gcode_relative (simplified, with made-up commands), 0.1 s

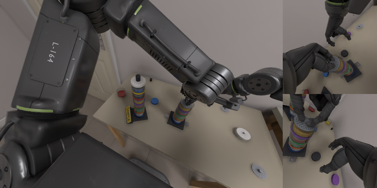R 503 -100 132, 0 0 -100, 50 86 0, 66, tips 12 0 104, 20 79 105, 5 79 105, -9 34 56, -18 33 50. L 419 -36 173, 0 0 -100, -100 -1 0, 4, tips 12 -29 104, 19 -45 105, 5 -46 105, -8 -36 47, -18 -35 43. Base. Camera 124 34 488, 59 29 -75, 44 -90 0

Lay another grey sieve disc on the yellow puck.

T1 G91 G1 X0.0 Y0.0 Z0.0 A0.0 B0.0 C0.0 S66.6
T2 G91 G1 X0.0 Y0.0 Z0.0 A0.0 B0.0 C0.0 S0.0
T2 M100 (thumb) -1.0 5.0 1.0
T2 M100 (index) 0.0 -1.0 0.0
T2 M100 (middle) 0.0 -2.0 1.0
